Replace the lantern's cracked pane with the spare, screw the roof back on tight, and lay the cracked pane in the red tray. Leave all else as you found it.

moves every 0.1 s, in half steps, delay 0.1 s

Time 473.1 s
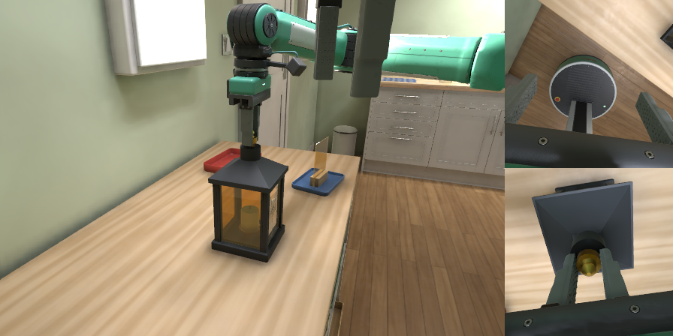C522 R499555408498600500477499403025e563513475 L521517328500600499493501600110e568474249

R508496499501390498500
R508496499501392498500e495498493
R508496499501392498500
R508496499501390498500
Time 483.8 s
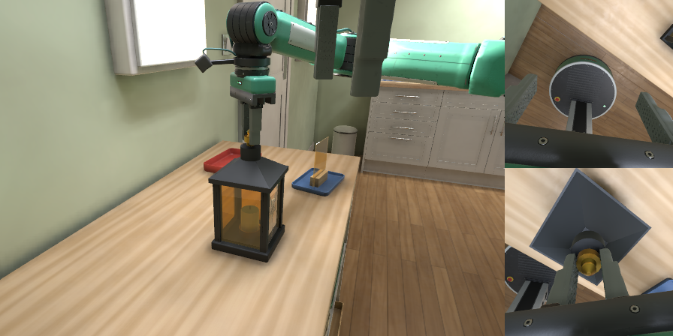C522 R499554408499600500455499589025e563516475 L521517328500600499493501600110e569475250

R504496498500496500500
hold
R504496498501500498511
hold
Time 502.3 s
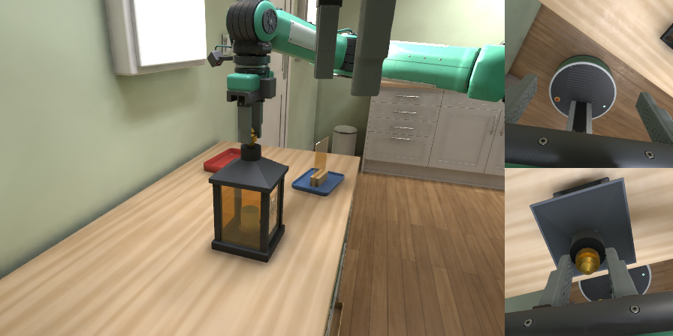C522 R499554408500600500553500585036e563516474 L521517328500600499493501600110e569477250

R501498498499608502500
R503500500500608500500e497498495
R501496498500608500500
R503496497500608500500
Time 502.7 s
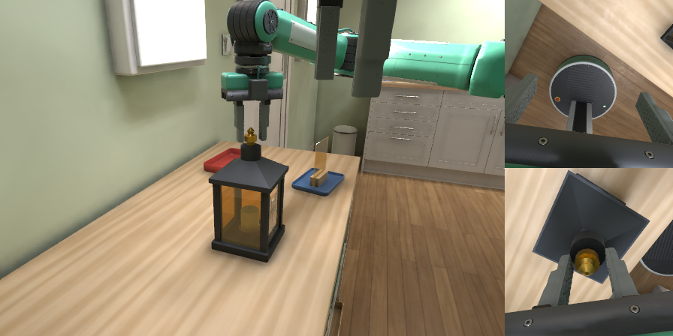C522 R499554408499600500595501532036e563515474 L521517328500600499493501600110e569476250

R504496498500608500500e495494493
R503498500500608500500
R503496500502608501500
R501498498500608500500
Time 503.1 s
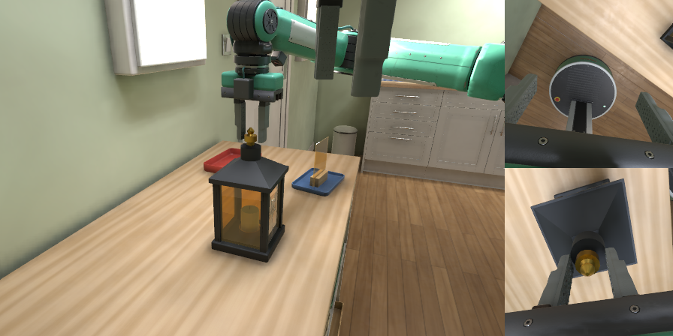C522 R500553408500600500585500447036e563514474 L521517328500600499493501600110e569477250

R503498497499608502500e497496497
R503498497499608502500
R504498498500608500500
R503500500500608500500e497496495
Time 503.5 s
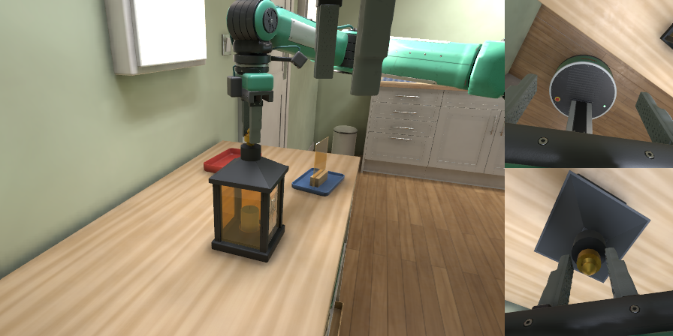C522 R499553408499600500522500402036e563514474 L521517328500600499494501600110e569476250

R501496498502608501500
R501496498502608501500
R503496497499608502500
R504498498499608502500e500498500
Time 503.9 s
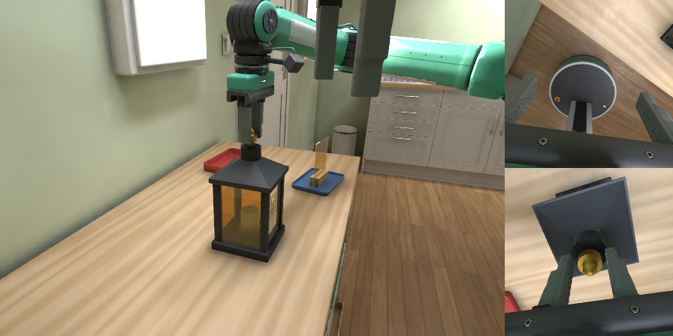C522 R499553408500600501455501411036e563513474 L521517328500600499493501600110e569476250

R503498500499608502500
R501498498500608500500
R501498498500608500500e497496495
R503498497502590501500
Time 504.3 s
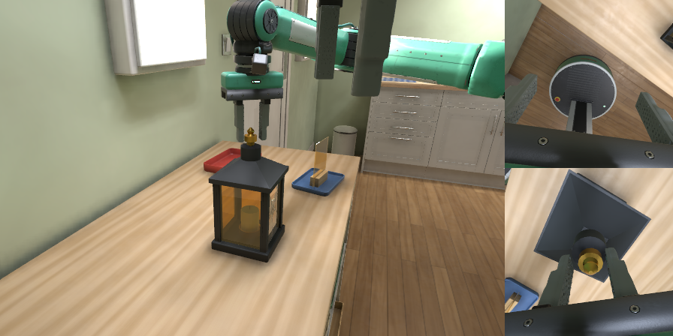C522 R499553408500600500402500479036e563513474 L521517328500600499494501600110e569476250

R504496498502568501500
R504498498500540500500
hold
hold
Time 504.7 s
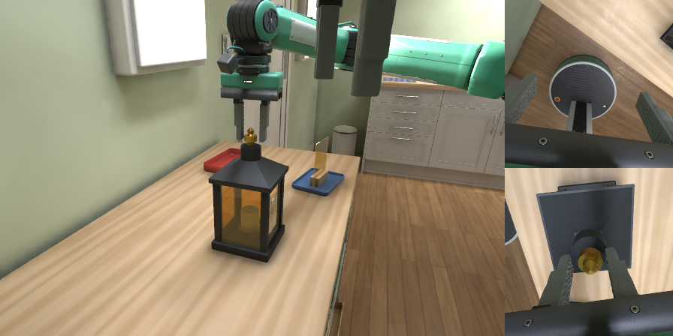C522 R500553408500600501405499530036e563512474 L521517328500600499493501600110e569476250

hold
R503498500500500500482
hold
hold
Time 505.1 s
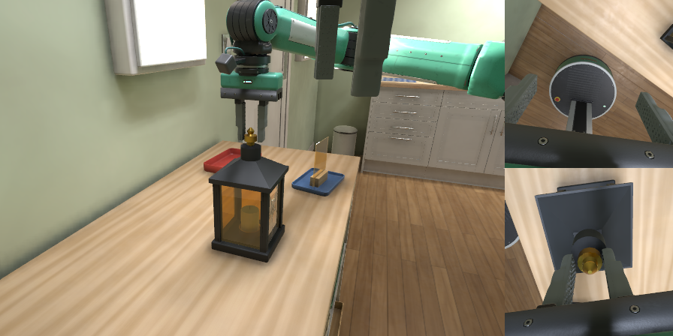C522 R499553408500600500405499531024e563512474 L521517328500600499493501600110e569476250

R505498497
R505498497500492500500
R505498497500470500500
R505498497500444500490
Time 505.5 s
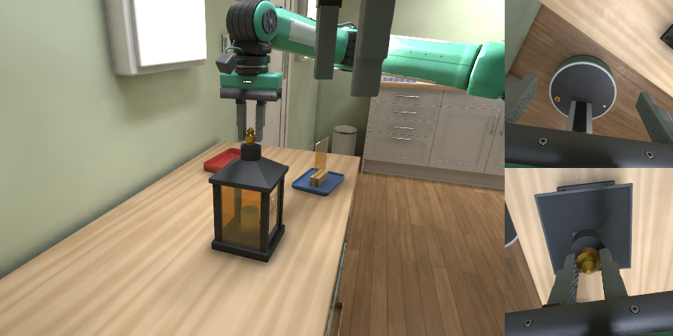C522 R499554408500600500404499527024e563512474 L521517328500600499494501600110e569476250

R505498497500418500500e495498493
R505496497500398500500
R505496497500390500500
R505496497501390498500
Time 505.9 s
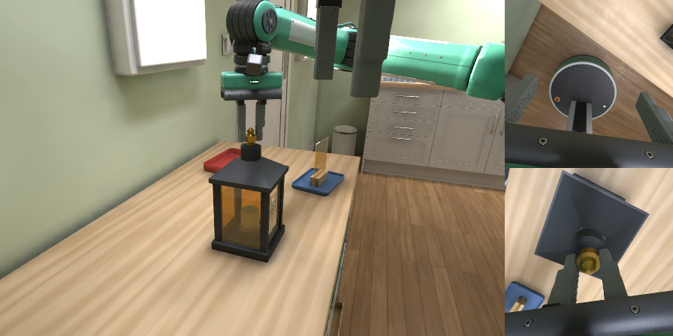C522 R499553408499600500403499476023e563512474 L521517328500600499493501600110e569477250

R505496497501390498500e494502495
R508496497500388500500
R508496497501388498500
R507496498501390498500e495504493
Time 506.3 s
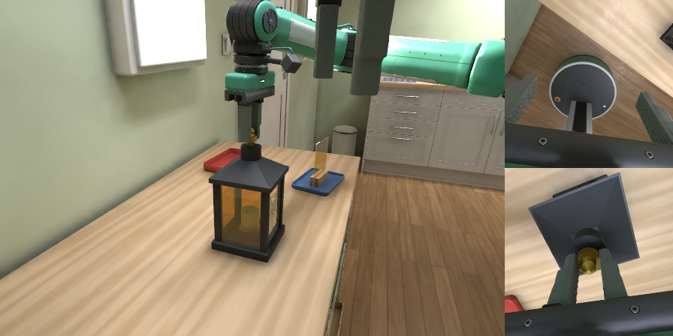C522 R499553408499600500458500409023e563513475 L520517328500600499493501600110e569475250

R507498498501390498500
R507496498501388498500
R508496499501388498500e494500492
R508496499501390498500
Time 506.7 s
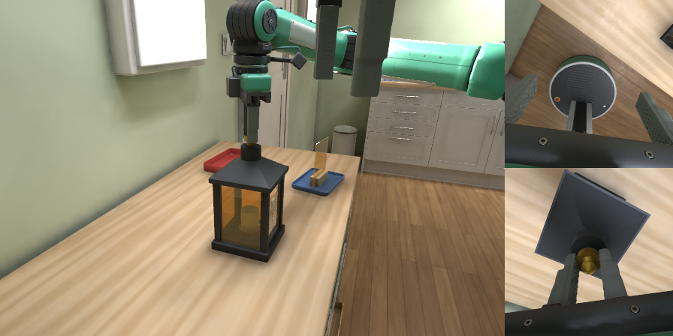C522 R499553408499600500536500407023e563514474 L520517328500600499493501600110e569476250

R508496499501390498500
R507496501501390498500
R507496501503390500500e495500493
R507496501503390500500 Le496500502
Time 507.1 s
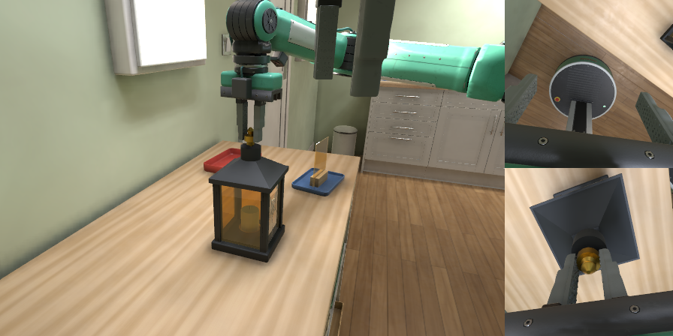C522 R499553407499600499591501460023e563515474 L520517328500600499493501600110e569477250

R507496501503388500500
R507496501503396500500
R504496501503418500500
R504496501501444498500
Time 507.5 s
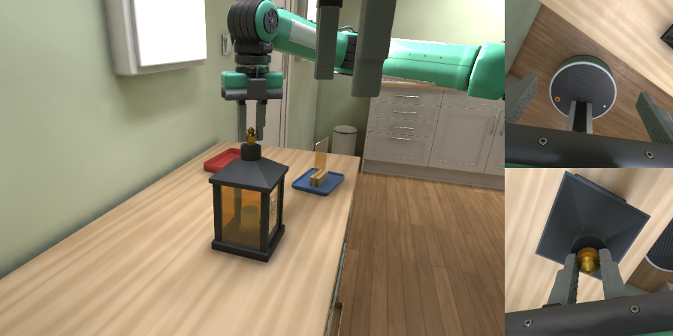C522 R499553408499600500594501533023e563515474 L521517328500600499494501600110e569476250

R504494501501472498500
R504492501
hold
hold
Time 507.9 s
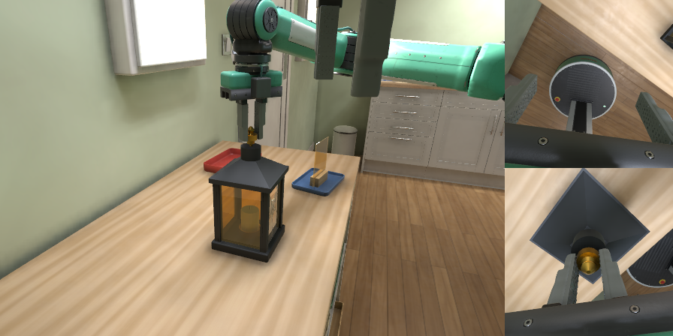C522 R499553408499600500587500550023e563515474 L521517328500600499493501600110e569476250

hold
R504476501e497482495 Le494494500
R505460504500502500500
R509468526500510500500
R515496553500518500500
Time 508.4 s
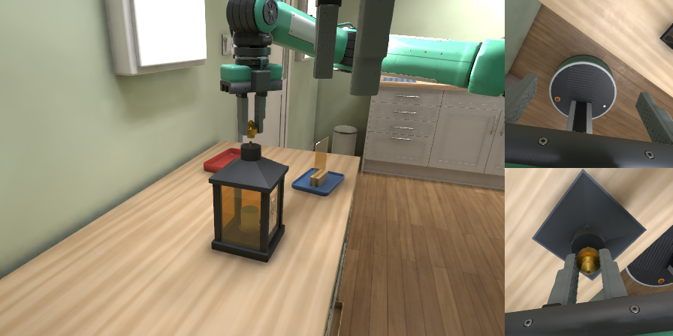C522 R499549408499600500587500549023e563512474 L520517328500600499494501600110e569475250

R518526574500526500500
R520552584500530500500
R520570581500532500500
R519578572500532500500e545528542
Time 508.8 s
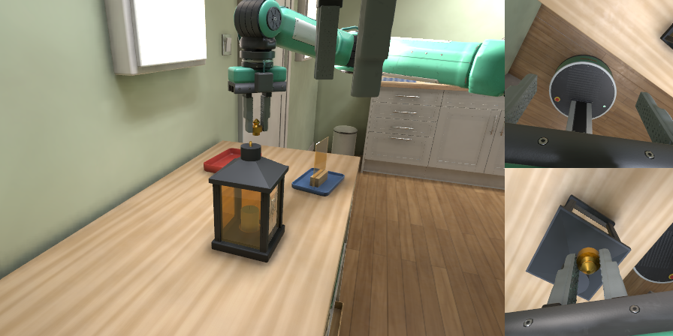C522 R503554422500600500594500533023e571516483 L521517328500600499494501600110e569475250

R518586558500532500500e538524533
R513592549502532501500
R511600539503532500500
R509602532500532500500
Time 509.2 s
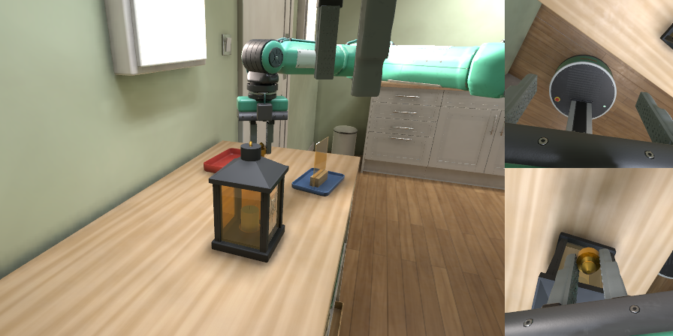C522 R506572436500600500599500510023e580521492 L521517328500600499493501600110e569475250

R510604528500530500500
R510602525500528500500
R507592517502520501500
R503578508502510501500e495522493
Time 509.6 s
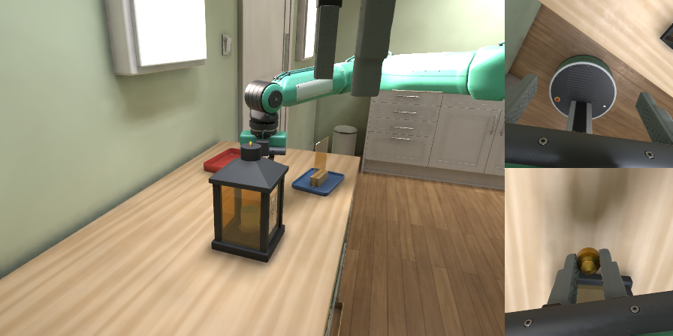C522 R507595442501600500599500488023e584529494 L521517328500600499493501600110e569475250

R502560501
R501542498
R503528497
R504518498
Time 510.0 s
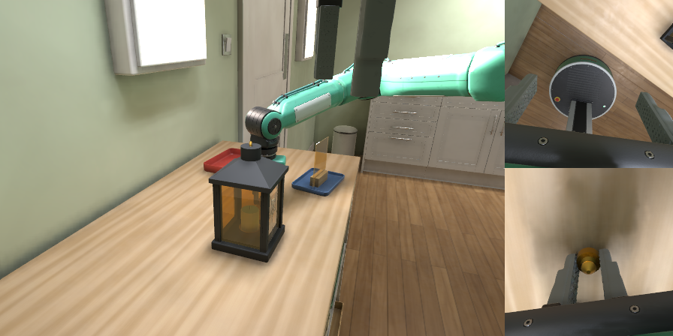C522 R507608443500600501599500483023e583533493 L521517328500600499493501600110e569475249

R503508500
hold
hold
hold
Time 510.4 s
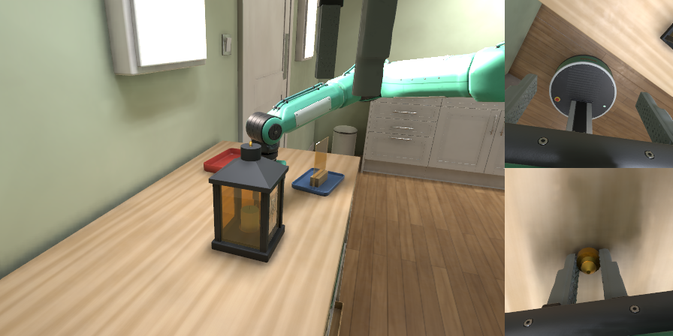C522 R507611443500600500599500484023e583534493 L521517328500600499493501600110e569475250

R501498498
hold
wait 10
R501498498500500500537
hold
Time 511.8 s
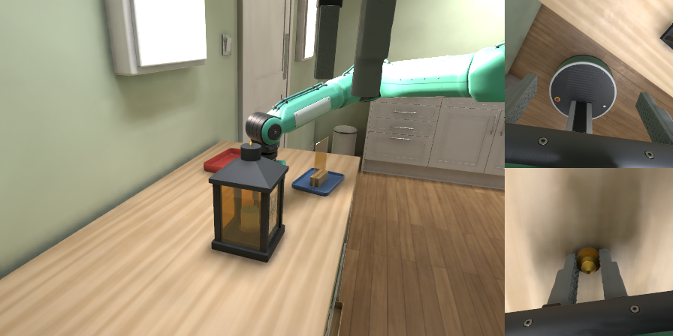C522 R507611443500600501599500484023e583534492 L521517328500600499493501600110e569475250

R503500500
hold
hold
hold
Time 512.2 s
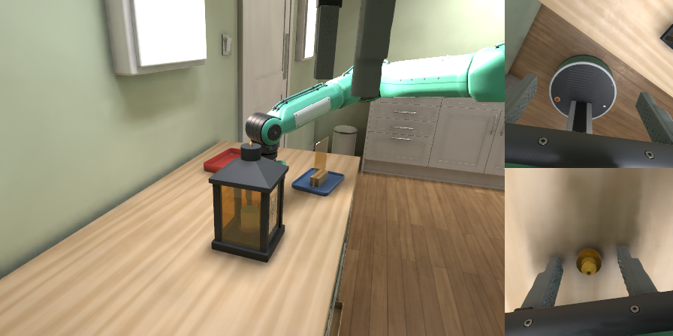C522 R507612443500600501599500484060e583534492 L521517328500600499493501600110e569475250

R503494497
R501480498
R501462498
R501444498
R501430496
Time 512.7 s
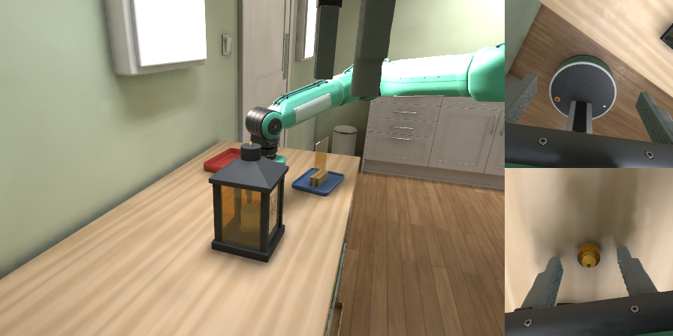C522 R507607443500600501599500484060e584533493 L521517328500600499493501600110e569475250

R499418486500502500500
R497406476
R495400466500504500500e482470490
R495402461e476470485
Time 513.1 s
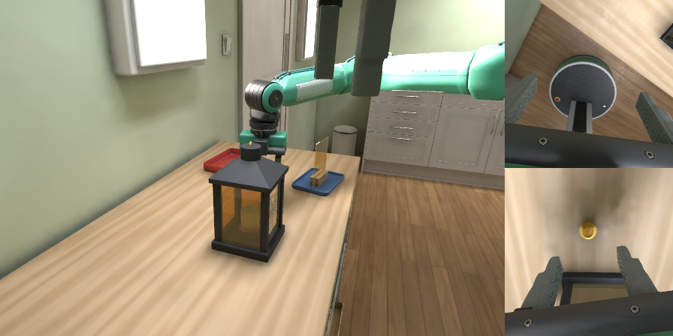C522 R507589441500600501598500483060e583529493 L521517328500600499493501600110e569475250

R493402459500504500500e473470482
R493404459500504500500e469468478
R493402459500504500500
R494402458500504500500
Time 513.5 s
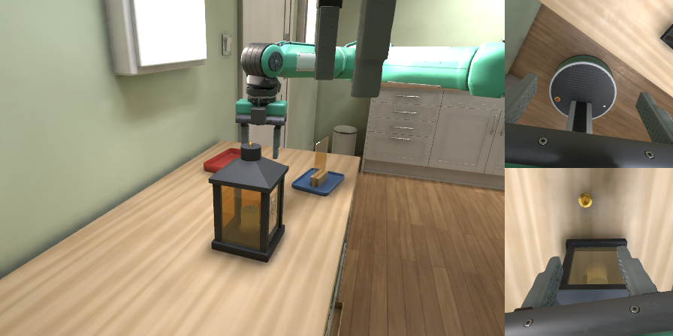C522 R505569432500600500598500479060e579522490 L521517328500600499493501600110e569475250

R492412445500504500500
R488428431500506500500
R485454420
R485476417500504500500
